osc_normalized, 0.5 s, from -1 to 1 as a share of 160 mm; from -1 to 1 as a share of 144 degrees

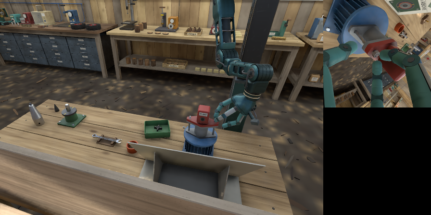R -14 406 214, 68 13 -72, 71 13 69, 33, tips 0 -47 153, 12 7 152, -12 7 152. Base. Camera 3 1066 692, 29 -78 -56, -94 -34 -1

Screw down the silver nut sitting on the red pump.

[0.020, -0.031, -0.055, 0.001, 0.000, 0.254, 0.55, 0.000, 0.000, 0.000, 0.000, 0.000, 0.000, 0.000, 0.000, 0.000, 0.000, 0.000, 0.000]
